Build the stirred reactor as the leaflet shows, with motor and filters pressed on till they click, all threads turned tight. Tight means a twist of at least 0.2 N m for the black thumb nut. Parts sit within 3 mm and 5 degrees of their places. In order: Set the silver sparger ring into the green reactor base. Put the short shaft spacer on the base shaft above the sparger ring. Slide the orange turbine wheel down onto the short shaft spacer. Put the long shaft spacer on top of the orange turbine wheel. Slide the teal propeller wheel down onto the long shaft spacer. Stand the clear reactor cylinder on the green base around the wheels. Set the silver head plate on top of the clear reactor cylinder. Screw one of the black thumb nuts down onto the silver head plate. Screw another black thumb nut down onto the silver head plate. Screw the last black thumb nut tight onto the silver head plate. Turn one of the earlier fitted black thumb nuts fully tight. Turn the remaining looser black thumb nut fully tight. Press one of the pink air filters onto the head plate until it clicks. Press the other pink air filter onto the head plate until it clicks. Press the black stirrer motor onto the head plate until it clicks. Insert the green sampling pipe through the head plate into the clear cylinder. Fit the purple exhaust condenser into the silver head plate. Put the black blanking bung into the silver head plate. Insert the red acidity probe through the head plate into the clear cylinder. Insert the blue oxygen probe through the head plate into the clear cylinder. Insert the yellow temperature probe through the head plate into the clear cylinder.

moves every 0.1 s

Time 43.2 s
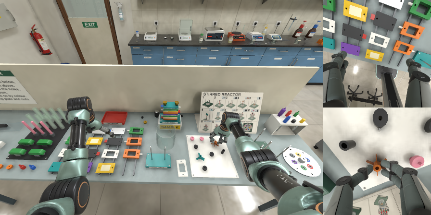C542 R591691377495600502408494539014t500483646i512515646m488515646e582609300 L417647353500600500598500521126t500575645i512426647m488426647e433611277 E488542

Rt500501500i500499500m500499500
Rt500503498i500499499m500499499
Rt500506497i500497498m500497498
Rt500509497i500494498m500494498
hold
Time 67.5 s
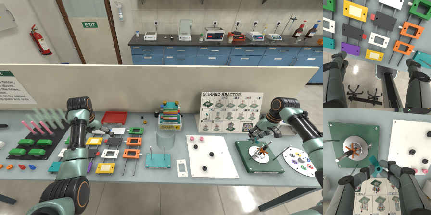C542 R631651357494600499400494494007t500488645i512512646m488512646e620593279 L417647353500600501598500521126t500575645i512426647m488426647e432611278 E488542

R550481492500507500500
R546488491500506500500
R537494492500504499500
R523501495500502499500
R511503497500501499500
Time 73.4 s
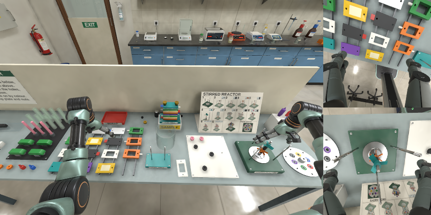C542 R650656353492600498400492502126t500405632i512594635m488595634e620589283 L417647353500600500598500521126t500575645i512426647m488426647e432611277 E488542

hold
Rt500495495
Rm500501499
R497496499t500508506i500490505m500490506
R492492501t500512510i500487509m500487509
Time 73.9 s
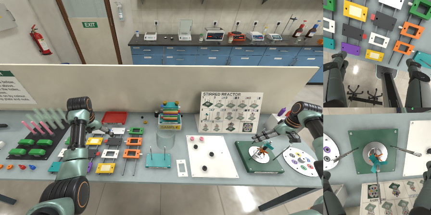C542 R650656354492600498400492502126t500399627i512600630m488600630e620589283 L417647353500600500598500521126t500575645i512426647m488426647e432611277 E488542

R482487503500501499500t500512510i500487509m500487509
R468484507500502498500t500512509i500488508m500489507
R456483510500502498500t500506504i500492505m500492505
R448484512500503498500t500506504i500493504m500493504
R444487512500504499500t500501501i500499500m500498501
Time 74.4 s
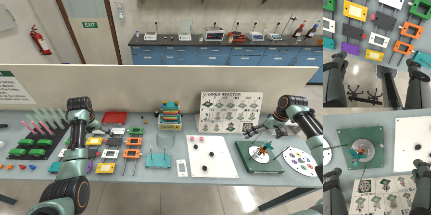C542 R633649358495600498400495505126t500414639i512583641m488584641e619591281 L417647353500600500598500521126t500575645i512426647m488426647e432611278 E488542

R442490512500504499500t500503502i500498501m500498501
R442493511500504499500i500499501m500498501
R443495510500505499500i500499501m500499501
R441498510500505500500t500505502i500496502m500496502
R442501509500505501500t500501500i500499500m500501500
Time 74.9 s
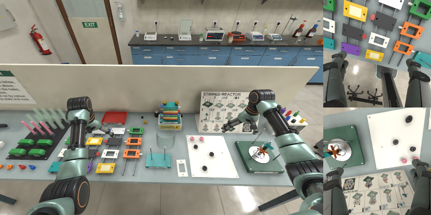C542 R603646365497600499401497513126t500418641i512581642m488581642e607603287 L417647353500600501598500521126t500575645i512426647m488426647e432611277 E488542

R442503509501506501500t500504502i500497501m500498501
R443503510501506501500t500498499i500501500m500501500
R443504510502506501500t500501501i500498501m500497501
R443504510502506501500t500505503i500495503m500494503
R441503510502506501500t500499500i500501500m500501500
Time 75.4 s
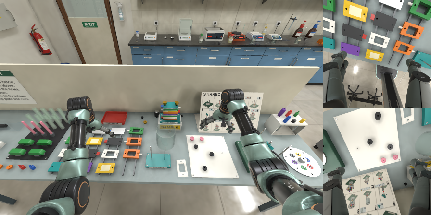C542 R573649371495600501403495524126t500420642i512578644m488579644e585613294 L417647353500600500598500521126t500575645i512426647m488426647e432611277 E488542

R443501509502506500500m500502499
R441500508502506500500
R442499507501506499500i500502499
R442497507500505499500
R441496507499505499500
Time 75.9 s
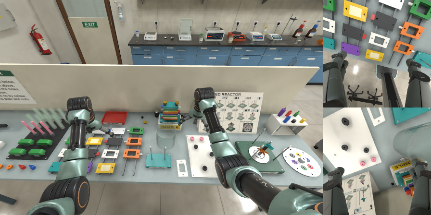C542 R544649376496600503406495534126t500418642i512581643m488581643e559615299 L418647353500600501598500521126t500575645i512426647m488426647e433611277 E488542

R441496507499505499500
R442496506499505499500
R444497506499505499500
R448499506499505499500
R458501504499504499500
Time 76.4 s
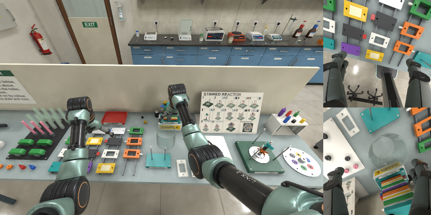C542 R515648379499600501409499543126t500418641i512581643m488581643e536607304 L418647353500600501598500521126t500575645i512426647m488426647e433611277 E488542

R472503502
R486503501500501500500
R496501499
hold
hold
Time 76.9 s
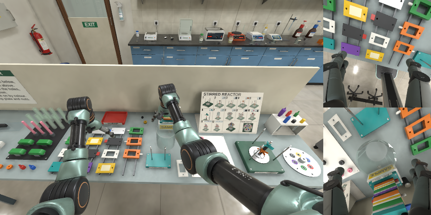C542 R506649380500600500410500545126t500418641i512581643m488581643e531603305 L418647353500600501598500521126t500575645i512426647m488426647e433611277 E488542

R501499499
R501502499
R502506500
R502513500
R502520500
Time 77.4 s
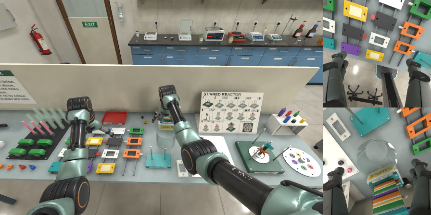C542 R507652381500600500410500544126t500418641i512581643m488581643e532603305 L418647353500600501598500521126t500575645i512426647m488426647e433611277 E488542

R502525499
R502525499
R501522499
R500516499
R500509499
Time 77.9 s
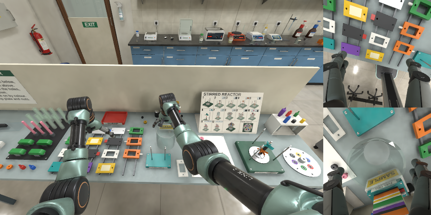C542 R507665381500600500410500544126t500418641i512581643m488581643e533604305 L418647353500600501598500521126t500575645i512426647m488426647e433611277 E488542

R501503499
R501500498
hold
Rt500510504i500491504m500493504
Rt500514504i500487504m500489504
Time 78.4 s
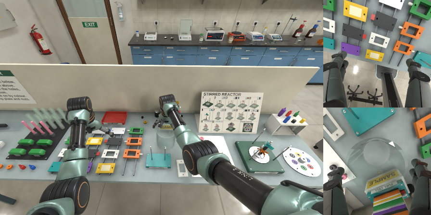C542 R507666381500600500410499545126t500420642i512580643m488580643e533604305 L418647353500600501598500521126t500575645i512426647m488426647e433611277 E488542

Rt500512503i500488503m500489503
Rt500505501i500489501m500491501
Rt500491497i500488500m500487500
Rt500494499i500496501m500496501
Rt500509504i500492503m500492503
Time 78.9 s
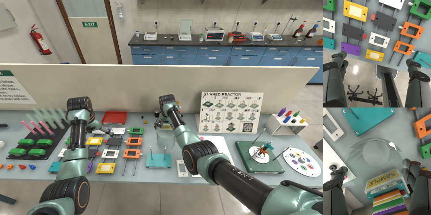C542 R507666381500600500410500544123t500423643i512563646m488563646e533604305 L418647353500600500598500521126t500575645i512426647m488426647e433611277 E488542

Rt500526507i500487504m500488504
Ri500480504m500480504
Rt500529507i500472501m500472501
Ri500470500
Ri500471500
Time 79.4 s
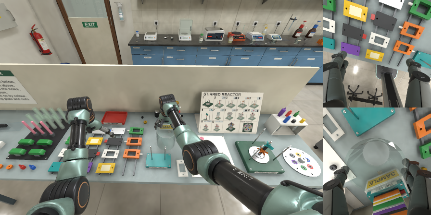C542 R507665381500600500410500544118t500427645i512562648m488562648e533604305 L418647353500600501598500521126t500575645i512426647m488426647e433611277 E488542

Rt500530507i500474501m500475501
Ri500475501
hold
R501497498
R501491499
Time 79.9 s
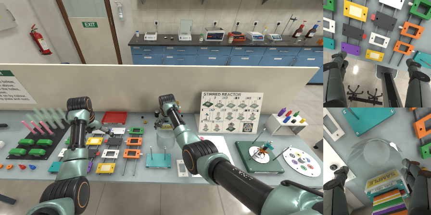C542 R507665381500600500410500545119t500426646i512562647m488562647e533604305 L418647353500600501598500521126t500575645i512426647m488426647e433611277 E488542

R508484499500502500500
R519478499501505500500
R534476498501509500500
R545477499500512501500
R552479499500513501500
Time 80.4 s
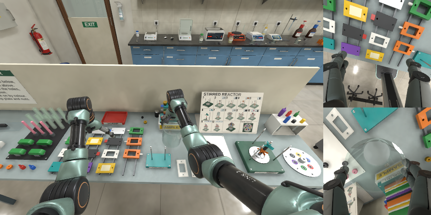C542 R519656381500600501416499554119t500426646i512562647m488563647e540608303 L418647353500600501598500521126t500575645i512426647m488426647e433611277 E488542

R555481499500514500500
R555483498500514500500
R554484498500513500500
R555486497500513500500t500529506i500473501m500474501
R555487497501512500500
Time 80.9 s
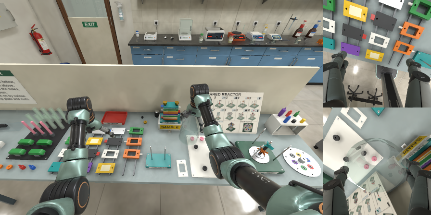C542 R547648380499600501431499573119t500426646i512562647m488562647e559611303 L418647353500600500598500521126t500575645i512426647m488426647e433611277 E488542

R556488497501512500500
R556489496500511500500
R555488495500510500500
R555488493500508500500
R554486492500508500500
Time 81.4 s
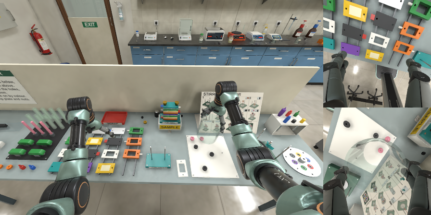C542 R576644379499600502446498584119t500426646i512562647m488562647e581608301 L417647353500600500598500521126t500575645i512426647m488426647e432611277 E488542

R553483491500507500500
R552479489501506499500
R550476488501505499500
R548473487501504500500
R546471486500504500500
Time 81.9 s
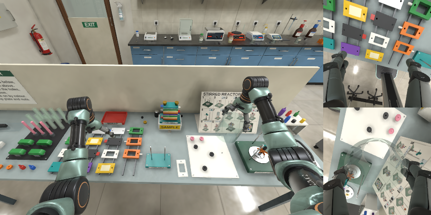C542 R602634374499600503455497589119t500426646i512562647m488562647e602599296 L417647353500600500598500521126t500575645i512426647m488426647e432611277 E488542

R546469486
R544468486501501500500t500528507
R544466486
R543468484
R544471481499499499500
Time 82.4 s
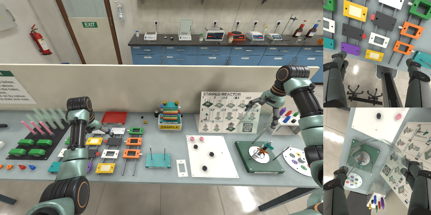C542 R626618368499600504457496590119t500425645i512561647m488562647e617585290 L417647353500600500598500521126t500575645i512426647m488426647e432611277 E488542

R545477477499498499500
R545486473498497499500
R543498470497496499500
R533514474
R517529485499498500500
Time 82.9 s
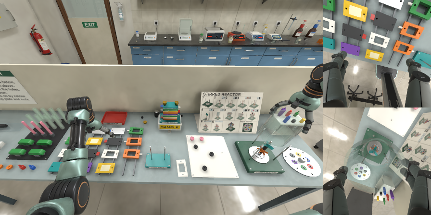C542 R648615356500600501453499588119t500425645i512561647m488562647e628573280 L417647353500600500598500521126t500575645i512426647m488426647e432611277 E488542

R505540493
R499544497
R498544498
R499542498500500499500
R499542498
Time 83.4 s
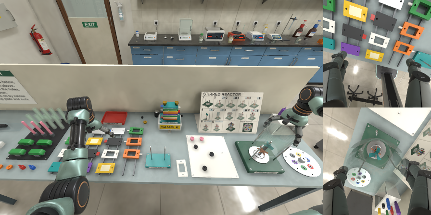C542 R650639354500600500452500588119t500425645i512561647m488561647e626581278 L417647353500600500598500521126t500575645i512426647m488426647e432611277 E488542

R498541498t500528507i500474502m500475502
R498536498
R499524498
R499513498
hold
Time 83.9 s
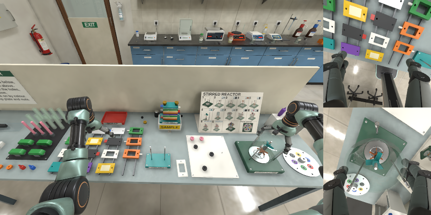C542 R650656354500600500452500588119t500425645i512561647m488561647e621590280 L417647353500600500598500521126t500575645i512426647m488426647e432611277 E488542

hold
hold
hold
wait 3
R498497499
R497499499499500500500
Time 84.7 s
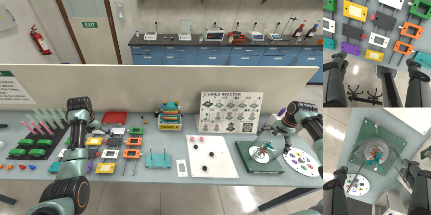C542 R650656355500600500452500588119t500425645i512561647m488561647e621590280 L417647353500600500598500521126t500575645i512426647m488426647e432611277 E488542

R496501499
R497503499t500527507
R498502499
hold
hold
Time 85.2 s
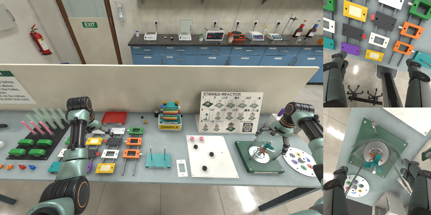C542 R649658355500600499452501588119t500425645i512561647m488561647e619591281 L417647353500600500598500521126t500575645i512426647m488426647e432611277 E488542

R499497498
hold
R499498498t500513505i500487502m500487502
Rt500500499i500500501m500500501
Rt500499500i500502500m500502500
Rt500498499i500502500m500502500
Rt500497499i500503500m500503500
Rt500493496i500512498m500512498
Rt500491494i500516495m500516495
Rt500495497i500513496m500513496
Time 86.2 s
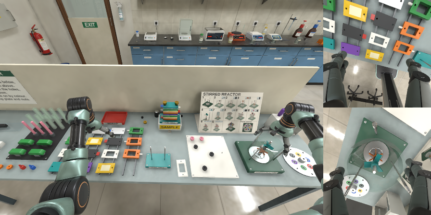C542 R649658355500600499452501588126t500417641i512573646m488573646e619591282 L417647353500600500598500521126t500575645i512426647m488426647e432611277 E488542

Rt500501500
hold
hold
Rt500501501
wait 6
R499494498
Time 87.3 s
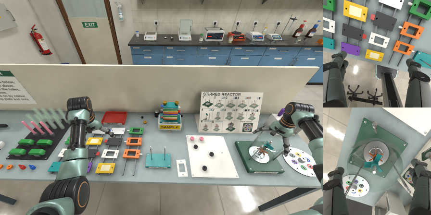C542 R649658355500600499452501588126t500418642i512580643m488581643e619591282 L417647353500600500598500521126t500575645i512426647m488426647e432611277 E488542

R499488498t500506503i500495503m500495503
R499477498t500513504i500488504m500487504
R500468498i500487503m500487503
R501463496i500489501m500489501
R502465494501500500500i500488500m500488500
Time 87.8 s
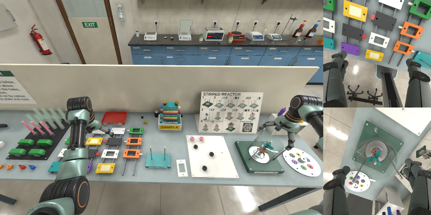C542 R649646355500600499452501588120t500430646i512567647m488567647e624585279 L417647353500600500598500521126t500575645i512426647m488426647e432611277 E488542

R502474493t500501500i500488500m500488500
R502483495501500500500t500506500i500488500m500488500
R500492497t500510500i500488500m500488500
R499497498t500511500i500488500m500488500
Rt500510500i500488500m500488500
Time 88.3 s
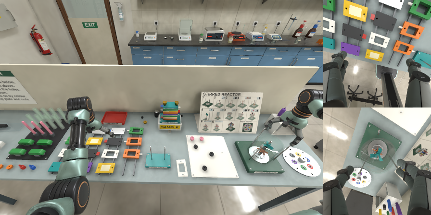C542 R650639354500600500452500588092t500440646i512549647m488549647e627580277 L417647353500600500598500521126t500575645i512426647m488426647e432611278 E488542

Rt500509499i500488500m500488500
Rt500509499i500488500m500488500
Rt500509500i500488500m500489500
R500498497t500510500i500495500m500495500
R500499497t500511500i500495500m500495500
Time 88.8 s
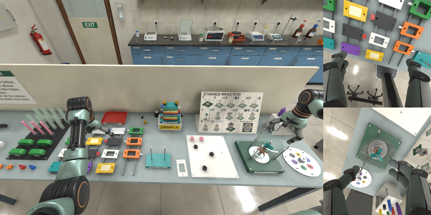C542 R650639353500600500452500588063t500453646i512533647m488534647e627580276 L417647353500600501598500521126t500575645i512426647m488426647e432611278 E488542

R500499498t500510500
Rt500507500i500499500m500499500
Rt500506499i500494499m500494499
Rt500503500i500499500m500499500
Rt500503500i500498500m500498500
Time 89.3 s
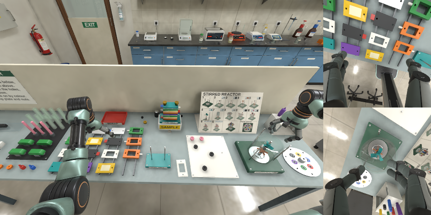C542 R651639353500600500452500588047t500465645i512529646m488529646e627580276 L417647353500600500598500521126t500575645i512426647m488426647e432611277 E488542

Rt500513498i500492498m500492498 B501497499
Rt500503500i500502500m500502500 B504487495
B508473491
B511458487
B513448484
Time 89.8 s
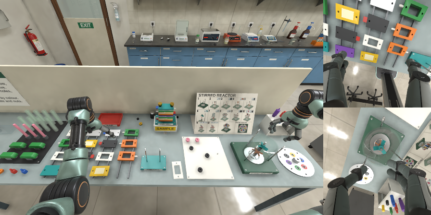C542 R652637354501600500452500588044t500469645i512530646m488530646e630580278 L418647354501600501598499521126t500575645i512426647m488426647e435611279 E488542

B515440480
B516437479
B515439480
B514443481
B512451484
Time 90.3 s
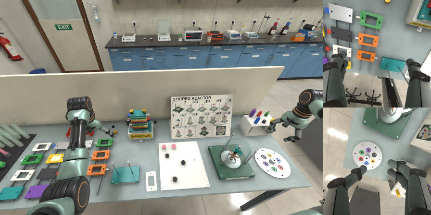C542 R650639353500600500452500588045t500468645i512531646m488531646e626580276 L417647353500600500598500521126t500575645i512426647m488426647e431611277 E488542

B510461487
B507474491
B503487495
hold
hold
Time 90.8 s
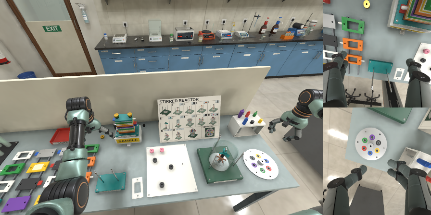C542 R650639353500600500452500588045t500468645i512531646m488531646e626579275 L416647352500600500598500521126t500575645i512426647m488426647e430611276 E488542

hold
hold
hold
hold
hold
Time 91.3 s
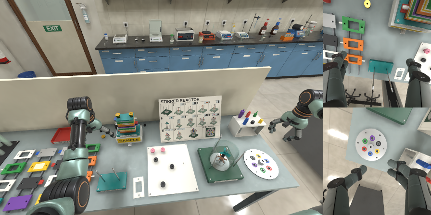C542 R651639353500600500452500588045t500468645i512531646m488531646e627580276 L417647353500600500598500521126t500575645i512426647m488426647e432611277 E488542

hold
hold
hold
R499502498499501500500
R500507498499502501500
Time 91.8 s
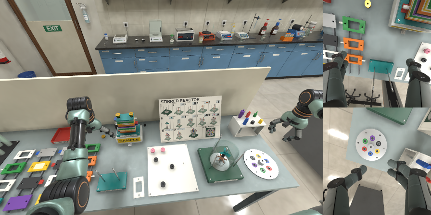C542 R651639353500600500452501588045t500468645i512531646m488531646e627580277 L417647353500600500598500521126t500575645i512426647m488426647e432611278 E488542

R499522496499504501500
R499537493500506500500
R498547489502507500500
R498551486503508500500
R498553484503508500500
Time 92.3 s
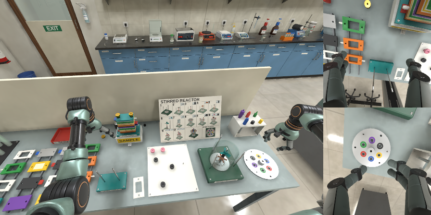C542 R650659350499600501462499592045t500468645i512531646m488531646e625588275 L417647353500600500598500521126t500575645i512426647m488426647e432611277 E488542

R498552484502507500500
R498551484502507500500
R498543487501506500500
R498532490501504500500
R498519495
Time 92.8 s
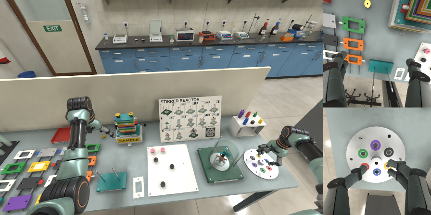C542 R650683343499600503472497596045t500468645i512531646m488531646e619598273 L417647353500600500598500521126t500575645i512426647m488426647e432611278 E488542

R500507497
R499501499
hold
hold
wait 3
R500498499
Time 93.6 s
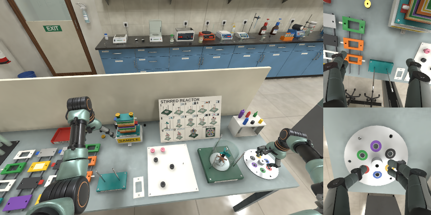C542 R650685343499600504473496596045t500468645i512531646m488531646e618599273 L417647353500600500598500521126t500575645i512426647m488426647e432611278 E488542

hold
hold
hold
R500505499
R500512498500501500500
R499515498
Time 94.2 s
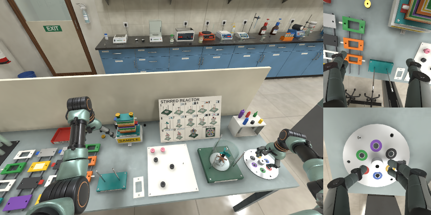C542 R650688343499600503473496596045t500468645i512531646m488531646e616601275 L417647353500600501598500521126t500575645i512426647m488426647e432611278 E488542

R499514499
R499509499
hold
hold
Rt500504500i500496500m500496500
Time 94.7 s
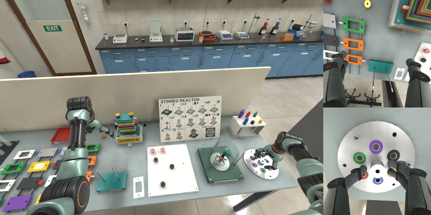C542 R650692343499600503473496596045t500468645i512531646m488531646e613602278 L417647353500600500598500521126t500575645i512426647m488426647e432611277 E488542

Rt500511500i500488500m500489500
Rt500511500m500489500
Rt500511500i500488500m500488500
Rt500502500i500498500m500498500
Rt500512495i500492497m500492497
